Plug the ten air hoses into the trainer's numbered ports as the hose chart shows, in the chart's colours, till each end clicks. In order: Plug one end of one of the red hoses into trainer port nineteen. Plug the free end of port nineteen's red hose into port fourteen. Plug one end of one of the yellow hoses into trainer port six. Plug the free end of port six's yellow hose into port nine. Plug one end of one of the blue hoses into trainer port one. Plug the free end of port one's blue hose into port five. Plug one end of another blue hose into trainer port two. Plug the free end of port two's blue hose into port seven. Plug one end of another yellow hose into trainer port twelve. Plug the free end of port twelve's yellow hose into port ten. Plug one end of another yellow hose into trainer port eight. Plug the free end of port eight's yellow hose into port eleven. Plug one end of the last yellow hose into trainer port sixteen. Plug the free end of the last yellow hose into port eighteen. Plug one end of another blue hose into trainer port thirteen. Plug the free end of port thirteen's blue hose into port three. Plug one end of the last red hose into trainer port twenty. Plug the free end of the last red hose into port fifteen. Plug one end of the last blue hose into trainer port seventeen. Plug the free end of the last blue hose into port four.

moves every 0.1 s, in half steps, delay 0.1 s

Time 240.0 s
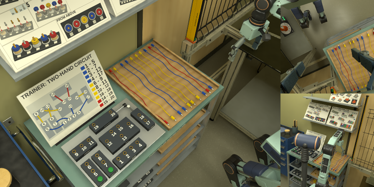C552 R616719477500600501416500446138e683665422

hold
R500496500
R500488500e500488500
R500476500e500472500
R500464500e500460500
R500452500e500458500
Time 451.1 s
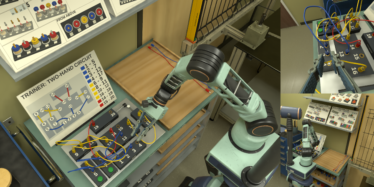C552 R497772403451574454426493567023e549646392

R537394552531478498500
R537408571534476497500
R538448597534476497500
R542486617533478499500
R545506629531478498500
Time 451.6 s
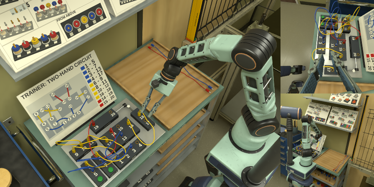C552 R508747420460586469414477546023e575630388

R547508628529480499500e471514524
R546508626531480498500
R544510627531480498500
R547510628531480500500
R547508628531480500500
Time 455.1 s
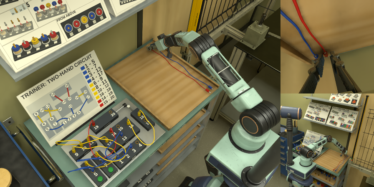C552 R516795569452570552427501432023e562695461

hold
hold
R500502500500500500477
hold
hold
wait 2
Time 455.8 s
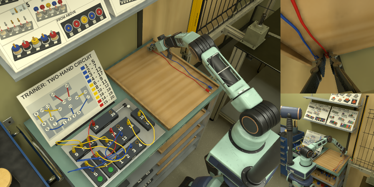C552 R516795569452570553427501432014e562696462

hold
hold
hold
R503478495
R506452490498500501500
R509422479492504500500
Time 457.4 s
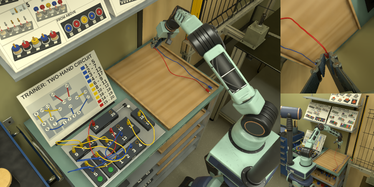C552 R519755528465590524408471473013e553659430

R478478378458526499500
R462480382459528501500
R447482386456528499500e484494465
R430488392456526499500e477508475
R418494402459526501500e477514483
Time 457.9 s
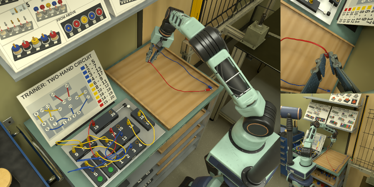C552 R510749495467594498406467509013e551652417

R412496403459528503500e482514486
R412496403462528504500e484512486
R415496405462528504500e485510483
R415502407462528504500e484512488
R416522417459528503500e477526500
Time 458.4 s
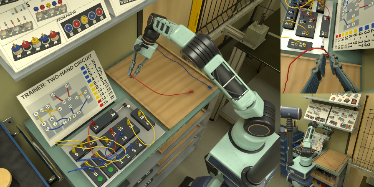C552 R487747469461588473413475543013e545655412

R420544426459526503500e468542513
R433572443461524502500
R447594456465522501500
R461602469475518500500
R473596478486512502500e472562520
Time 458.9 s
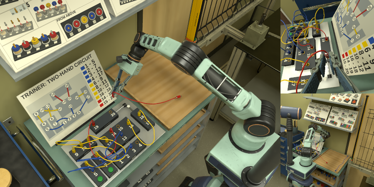C552 R468762451453575454426495568013e537667416

R487572489494506502500
R495550495
R498524501
R500508500
hold
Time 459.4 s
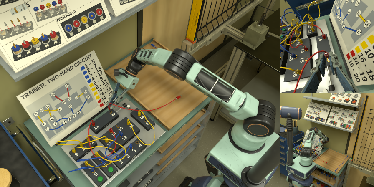C552 R463779447450571451430500572013e533678420

hold
R501500502
hold
R500504500
R502508499
R502510499
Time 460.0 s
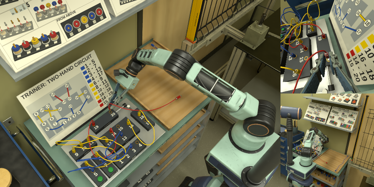C552 R463780447450571451430500572013e533678419

R502510499
R500510500
R500510500
R500510500
R500510500
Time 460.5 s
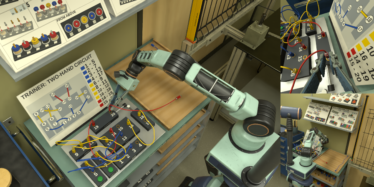C552 R464782447450571451430500572013e532680420

R500512500
R500512500
R500512500
R500514500
R500516500
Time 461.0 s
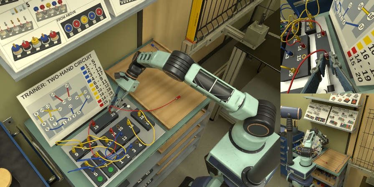C552 R464784447449571451430500571013e532681421

R500516500
R500518500501502498500
R498522501
R498526501
R498528501
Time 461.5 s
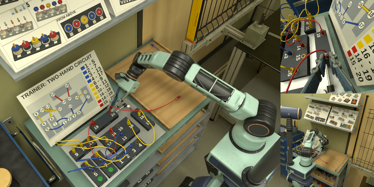C552 R464786447449570451430500572013e532682422

R500526500
R500530500
R496504501500500500500
R498504501501500496500
hold
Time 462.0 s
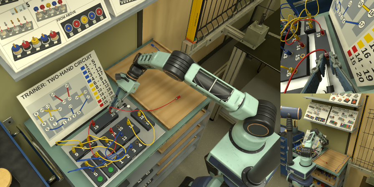C552 R464787447449569450430500572013e532683423

hold
hold
hold
R500500500500500500500
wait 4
R500500500500500500510
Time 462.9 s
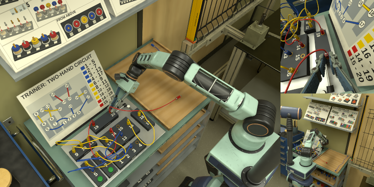C552 R464787447449570450430500572013e532683422

hold
hold
hold
hold
hold
R506482507503500497500
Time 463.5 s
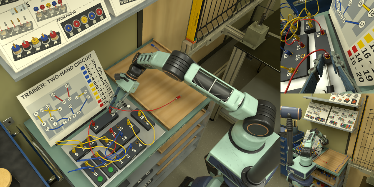C552 R464787447449570450430500572023e532683422

R517458516505502495500
R531432525511504487500
R545418529517506479500
R549398530523510471500e521418432
R550390526526512464500e520426418
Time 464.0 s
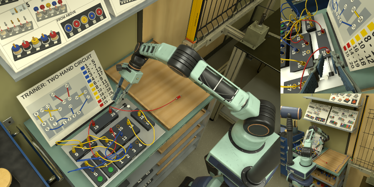C552 R470774452454578458433501574023e536671417

R553396521529512461500e518440419
R559414519527512460500e516458427
R576448527524510456500e503484448
R593484539523508453500e488506464
R608510541521508453500e482518470
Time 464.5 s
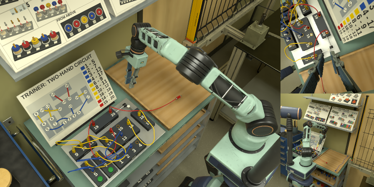C552 R489749460485598485443504582023e540656398

R616518539521508453500
R625520533523508455500
R625522527526508458500
R621528526528510457500
R613540528527510455500e460562457
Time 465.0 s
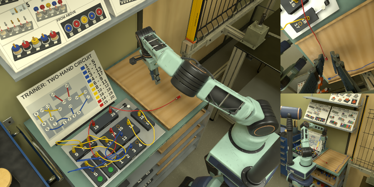C552 R521754469524597505453507588023e536660388

R594566527526508456500e447594464
R574590522526508458500
R557598518525508460500
R543590515522506465500
R532570512516504475500
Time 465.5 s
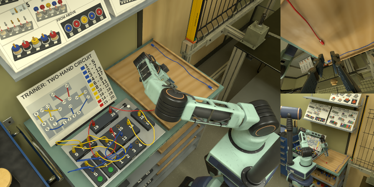C552 R542774475559578522462502593023e523685381

R520546507510504485500
R511522503506502492500
R504508501
hold
hold
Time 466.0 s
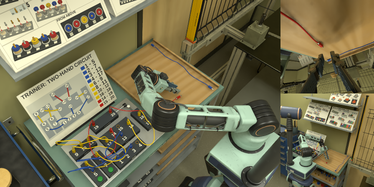C552 R546783476567569526464499593023e520701380

R503508495500492500500
R507516488500482500500
R510524483498474501500
R510530483498470501500
R509532485500476500500
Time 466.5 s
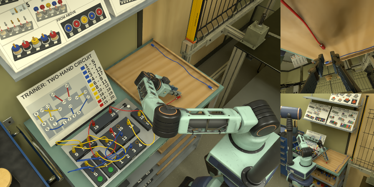C552 R547787474563570535451500587023e521700374

R505532488500484500500
R503532495
R501530498
R500518500
hold
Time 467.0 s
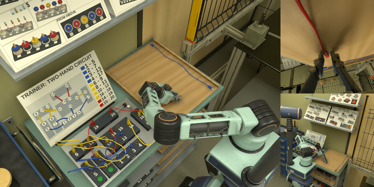C552 R548795472559570541443500582023e521702368

hold
R500500500501498502477
hold
R500500500500500500500
hold
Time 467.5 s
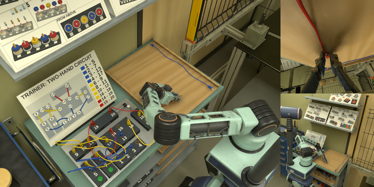C552 R548795472558570542442500581014e521702368

hold
hold
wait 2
R498478499
R493454496499500502500
R485426490494500508500e514434490
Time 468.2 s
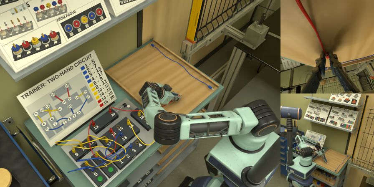C552 R548794472558570541442500582013e521701368

R477406485489500513500e524406496
R468394480481500524500e539372508
R462394475474500534500e556356522
R455400471471500539500e566360532
R448410466471500539500
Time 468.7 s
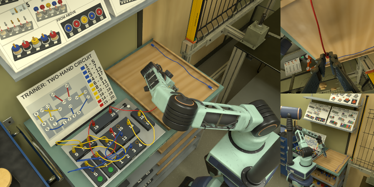C552 R541769467543584532441500581013e531673368

R433428460471500539500
R421448453469500537500
R406466444469500539500
R399478438470500541500
R396484435470500541500
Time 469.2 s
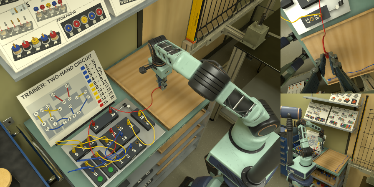C552 R522752456509599506441500581013e548647377

R396484437470500541500e523480531
R398488436470498541500e515488531
R401496438470498541500e507494535
R406516444470500543500e493504543
R419544451470500541500e476520550
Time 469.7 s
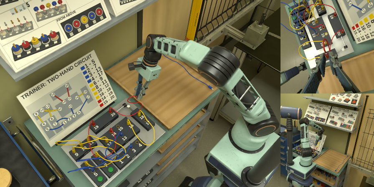C552 R495748438473594479440500580013e553642386

R430576456471500539500e457542557
R443596464474500536500e444562561
R458602474482502527500e444570554
R473596484488502518500e451566540
R487576489
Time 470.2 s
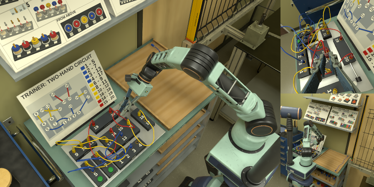C552 R477767428446573459439500579013e542654400

R494554493
R499528496
hold
hold
hold
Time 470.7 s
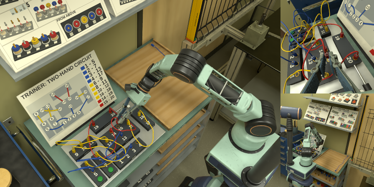C552 R475778426443570457440499580013e536662403

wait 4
R502504499
R500508500502498501500
R500510500504496501500
R500510500
R500510500
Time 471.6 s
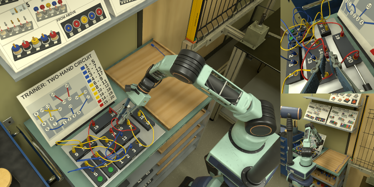C552 R475780426443571458438498579013e536663403

R498510501
R498510501
R500510500
R500512500
R500512500
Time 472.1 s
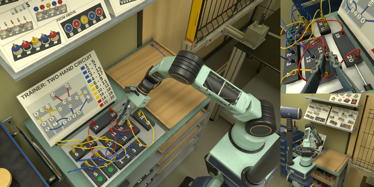C552 R475783426444571458438498579013e535665404

R500510500
R500512500
R500516500
R500518500
R500520500
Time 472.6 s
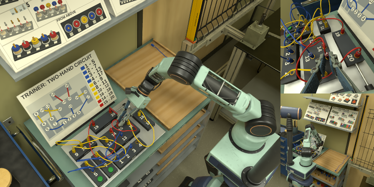C552 R475785426443570457438498579013e534667405

R500522500
R500526500
R500530500
R498502501500500500500
R501496502502500499500
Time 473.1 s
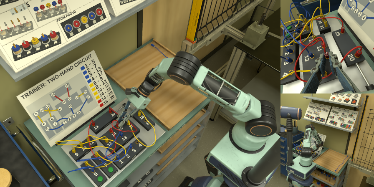C552 R475786426443570457438498579013e533668406

hold
hold
R501498502
hold
R501498502498500501510
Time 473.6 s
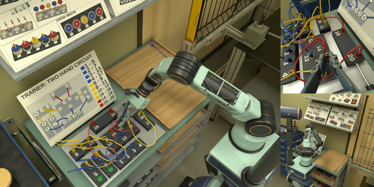C552 R475786426444571458438498579013e534667405

R502498501500500500500
hold
hold
hold
hold
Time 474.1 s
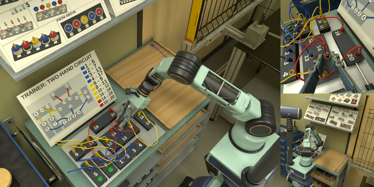C552 R475786426444571458438498579023e534667405

hold
R507480504
R516454512502498499500
R530428525510492499500e533448485
R542414532518486499500e543436476
R546398533524482498500e555426467
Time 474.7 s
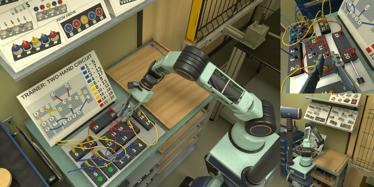C552 R480774430445574460436494576023e538660404

R544390534528478497500e564424462
R542392541530476496500e565434466
R545404554534474495500e561446473
R557442576534474495500e540470495
R567480596532476496500e517490518
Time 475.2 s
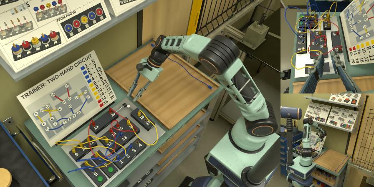C552 R491749440454583470423478560023e555642395

R570502608530478496500e502502531
R571508610531478498500e499506533
R574508607531478498500
R574508607530478496500
R572508607532478496500
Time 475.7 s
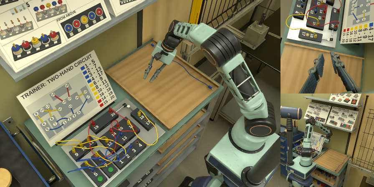C552 R512748470461591488411466531023e558641403

R570508606530478496500e502510539
R572508607530478496500e503512543
R572508607531480498500e508512545
R571508603531480498500e512512546
R572506605532480496500e515512550
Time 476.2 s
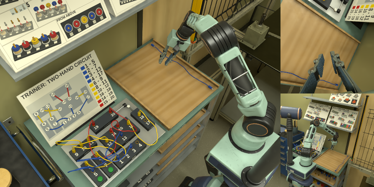C552 R532750499464593506407464502023e559644415

R570508608532478496500e517514556
R561512606532478498500e517520557
R537526608532478498500
R505542611534478497500
R472556605534478497500
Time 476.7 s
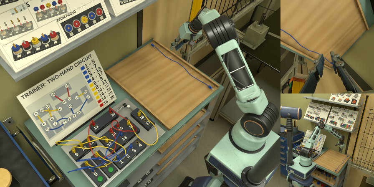C552 R547755528464590525408471473023e563650431

R452564600532478498500
R445566595532478498500e486572557
R442566594533480499500e490578556
R442566592533480499500e497584557
R442566594531480500500
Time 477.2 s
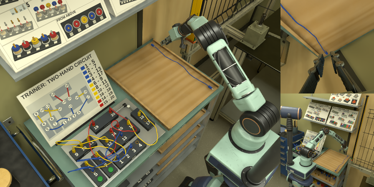C552 R535772555459581542416485448023e561668448

R447560587529480499500
R452552575527482499500
R463538555521488501500
R472526536515492502500
R484512517509496502500
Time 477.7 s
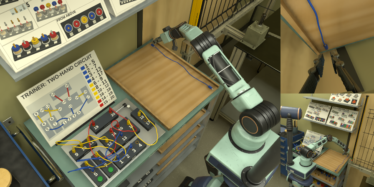C552 R524786575453572551426499433023e564692461

hold
R496498501
hold
hold
hold
hold
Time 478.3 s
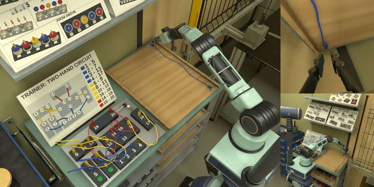C552 R522787576452570553426501432023e565696463

R498498501
hold
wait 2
R499514498
R499528496
R499534498
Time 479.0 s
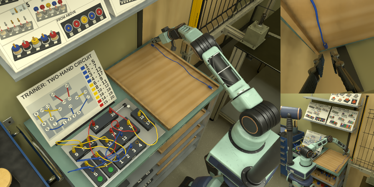C552 R522787576452570553426501432023e564696463

R499530498
R499528498
R500522500
R500514500
hold
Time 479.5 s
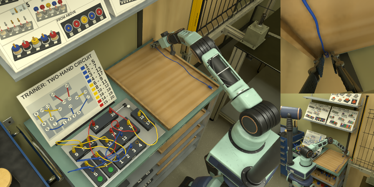C552 R522795576452570553426501432023e565701464

hold
R500504500500500500490
R500504500500500500490
R500504500500500500490
R500502500500500500486
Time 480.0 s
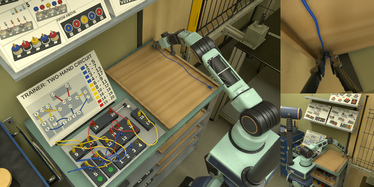C552 R522795576452570553426501432014e565701464

hold
hold
hold
hold
R503480497e492484494
R506454490498500499500e488460487
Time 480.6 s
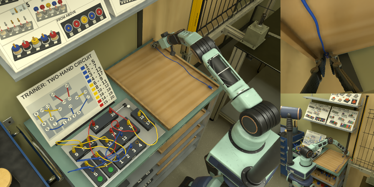C552 R522795576452570553426501432013e565701464

R509422479492504500500e485432475
R512406466484510500500
R515398448473518501500
R515398434465524499500
R511408418460526498500
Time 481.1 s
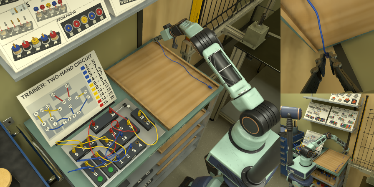C552 R524776568455575549421493438013e561682457

R506422405458528499500e471438437
R500440390457528501500e470446434
R493456380456528499500
R488468377458528499500
R488474377458526499500
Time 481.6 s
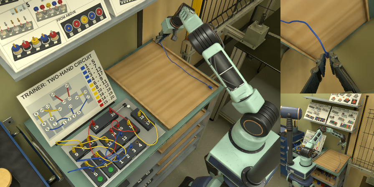C552 R526757545463588531410475463013e554665439

R487476373457526501500
R487476373459528501500e492468446
R485480374458526499500e492472448
R481482373458526499500e496474453
R481486373459526501500e501474456
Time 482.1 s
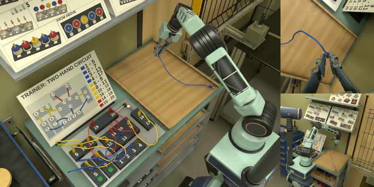C552 R521750508467594504406467501013e552654423

R478490371459526501500e503476458
R478492371457526501500e506476461
R478494371457526501500e509478463
R478496371459528501500
R477500376458526499500
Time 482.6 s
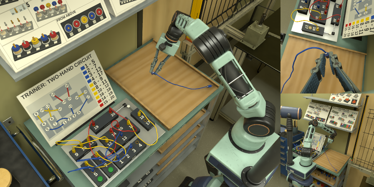C552 R516747474463590478411472536013e554646411

R479520383456526499500
R480548396459526501500e483512498
R483576411461526502500e464532514
R488596431465524501500e454550531
R491600453475518500500e454558537
